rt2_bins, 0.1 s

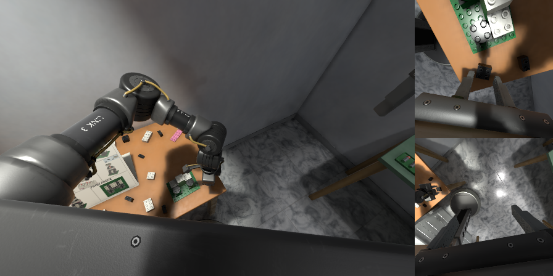R 370 -351 521, 0 0 -100, 18 -98 0, 110. L 365 25 49, 0 1 -100, 100 3 0, 40. Camera 120 7 738, 55 6 -83, 10 -99 0

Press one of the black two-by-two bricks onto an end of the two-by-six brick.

0 128 128 128 128 128 128 0 128 129 125 127 127 128 161
